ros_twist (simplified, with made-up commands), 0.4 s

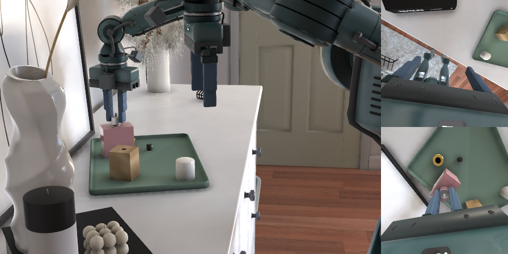R 552 -474 1062, 0 -2 -100, -86 51 -1, 23. L 415 -38 1217, 0 0 -100, 0 -100 0, 110. Base. Camera 598 1008 1467, -14 -95 -28, -99 16 -2

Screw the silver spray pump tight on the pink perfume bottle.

right_twist: {linear: {x: 0.000, y: 0.000, z: 0.008}, angular: {x: 0.00, y: 0.00, z: 0.00}}
right_gripper: {position: 0.000}
left_twist: {linear: {x: 0.000, y: 0.000, z: 0.000}, angular: {x: 0.00, y: 0.00, z: 0.00}}
left_gripper: {position: 0.110}
cmd_vel: {linear: {x: 0.000, y: 0.000}, angular: {z: 0.000}}
